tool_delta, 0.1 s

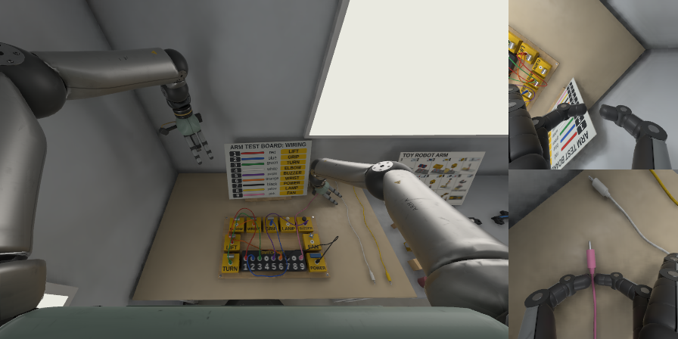R 369 797 535, 37 88 28, 75 -11 -65, 3, tips 0 -12 129, 23 101 130, 0 9 131, -23 101 131. L -238 460 524, 1 100 0, -57 0 82, 16, tips 0 18 129, 23 -103 129, 0 -16 131, -23 -103 129. Base. Head 0 49. Camera 801, 0 75 66, 100 0 0

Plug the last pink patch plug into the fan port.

R499500501500500500497t500504501i500502498m500497500r500502498 L500500500500500500499t500501500i500500500m500500500r500500500 B500500500 E501500
